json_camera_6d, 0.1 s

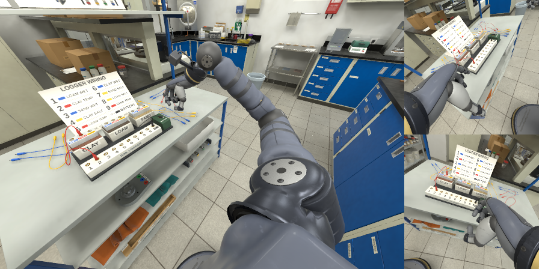R -112 -98 512, -24 86 44, -72 -47 52, 15, tips 17 26 106, 17 68 108, 6 44 74, -9 40 66, -22 39 60. L -462 140 244, 33 63 70, 28 64 -71, 72, tips 15 12 123, 15 -106 124, 6 -44 74, -10 -40 66, -21 -39 59. Base. Head -46 42. Camera 570, 0 -74 -67
{"right": {"position": [-0.112, -0.098, 0.512], "rotation": [-0.656, 0.193, -0.729, -0.715, -0.467, 0.520], "gripper": 0.015, "thumb": [0.017, 0.026, 0.106], "index": [0.017, 0.068, 0.108], "middle": [0.006, 0.044, 0.074], "ring": [-0.009, 0.040, 0.066], "little": [-0.022, 0.039, 0.060]}, "left": {"position": [-0.462, 0.140, 0.244], "rotation": [0.904, -0.427, -0.036, 0.276, 0.644, -0.714], "gripper": 0.072, "thumb": [0.015, 0.012, 0.123], "index": [0.015, -0.106, 0.124], "middle": [0.006, -0.044, 0.074], "ring": [-0.010, -0.040, 0.066], "little": [-0.021, -0.039, 0.059]}, "base": [0.000, 0.000, 0.000], "head": [-0.802, 0.734]}

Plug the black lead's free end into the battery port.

{"right": {"position": [-0.112, -0.098, 0.512], "rotation": [-0.657, 0.194, -0.729, -0.715, -0.467, 0.520], "gripper": 0.015, "thumb": [0.017, 0.026, 0.107], "index": [0.018, 0.068, 0.108], "middle": [0.007, 0.044, 0.074], "ring": [-0.009, 0.041, 0.065], "little": [-0.021, 0.039, 0.060]}, "left": {"position": [-0.462, 0.139, 0.244], "rotation": [0.904, -0.426, -0.035, 0.276, 0.645, -0.713], "gripper": 0.072, "thumb": [0.015, 0.012, 0.123], "index": [0.015, -0.106, 0.124], "middle": [0.006, -0.043, 0.075], "ring": [-0.010, -0.040, 0.066], "little": [-0.021, -0.039, 0.059]}, "base": [0.000, 0.000, -0.123], "head": [-0.802, 0.734]}
